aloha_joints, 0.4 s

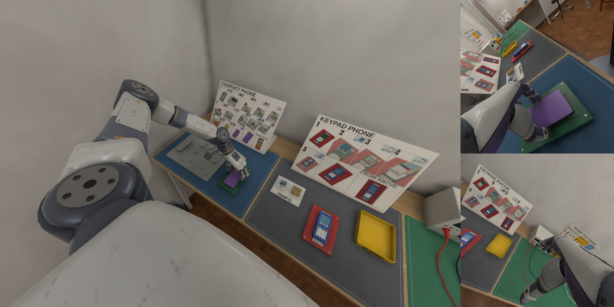R joints -7 76 44 125 -99 94 -155, 405 -425 1266, 0 0 -100, 100 0 0, 96, tips 15 -12 123, 21 106 124, 4 106 125, -13 107 122, -28 104 102. L joints 81 59 -124 90 -42 36 87, 451 284 884, -1 -1 -100, -8 100 -1, 58, tips 15 -9 124, 23 -82 125, 7 -83 125, -10 -40 66, -22 -39 58. Torso joints 833. Head 39 50. Camera 110 48 1540, 50 40 -77, 62 -78 0
[1.417, 1.034, -2.173, 1.573, -0.729, 0.624, 1.523, 0.61, 0.015, -0.009, 0.124, 0.023, -0.082, 0.125, 0.007, -0.083, 0.125, -0.010, -0.040, 0.066, -0.022, -0.039, 0.058, -0.130, 1.333, 0.764, 2.184, -1.724, 1.646, -2.701, 1.00, 0.015, -0.012, 0.123, 0.021, 0.106, 0.124, 0.004, 0.106, 0.125, -0.013, 0.107, 0.122, -0.028, 0.104, 0.102, 0.833, 0.673, 0.873]

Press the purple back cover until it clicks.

[1.428, 1.041, -2.174, 1.579, -0.732, 0.632, 1.529, 0.59, 0.015, -0.011, 0.124, 0.023, -0.082, 0.125, 0.007, -0.083, 0.125, -0.010, -0.040, 0.065, -0.021, -0.039, 0.059, -0.130, 1.334, 0.763, 2.184, -1.724, 1.645, -2.700, 1.00, 0.015, -0.012, 0.123, 0.021, 0.106, 0.124, 0.004, 0.106, 0.125, -0.013, 0.107, 0.122, -0.028, 0.104, 0.102, 0.833, 0.672, 0.873]
